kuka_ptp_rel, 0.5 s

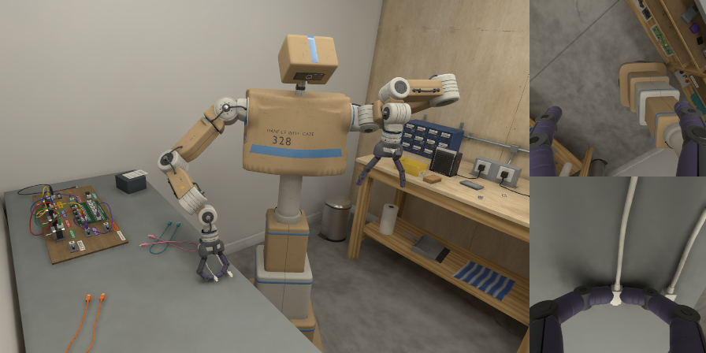R joints 28 45 -55 91 -51 -36 -17, 369 -287 1, 26 15 -95, -50 87 1, 6, tips 0 -13 129, 0 10 130. L joints 130 40 -104 124 -83 32 -98, 313 263 379, 0 0 -100, 0 -100 0, 126, tips 0 75 146, 0 -74 147. Torso joints 717. Base. Camera 1358 -193 814, -92 5 -38, 3 100 6

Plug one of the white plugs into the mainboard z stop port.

R: PTP_REL {A1 0.17, A2 6.14, A3 3.85, A4 9.14, A5 -5.55, A6 2.50, A7 6.93}
R: GRIP(0.0)
L: PTP_REL {A1 0.02, A2 0.01, A3 0.03, A4 0.08, A5 0.01, A6 0.02, A7 0.08}
